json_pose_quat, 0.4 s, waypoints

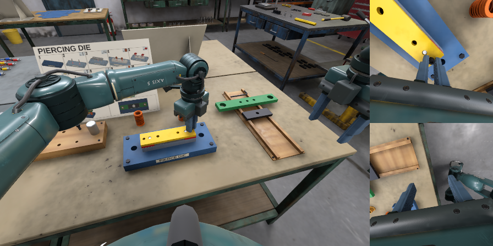R 388 -331 213, -1 -1 -100, -97 -26 1, 68. L 518 -22 82, 0 0 -100, 75 -67 0, 12. Base. Head 0 43. Camera 112 0 480, 73 0 -68, 0 -100 0
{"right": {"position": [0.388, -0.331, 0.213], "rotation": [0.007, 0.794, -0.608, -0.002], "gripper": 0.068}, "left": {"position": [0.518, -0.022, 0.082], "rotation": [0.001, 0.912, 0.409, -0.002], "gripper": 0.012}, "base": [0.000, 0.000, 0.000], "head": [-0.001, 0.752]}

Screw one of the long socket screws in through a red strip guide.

{"right": {"rotation": [0.003, 0.791, -0.612, -0.004]}, "left": {"position": [0.516, -0.023, 0.081], "rotation": [0.000, 1.000, -0.027, -0.002], "gripper": 0.000}}
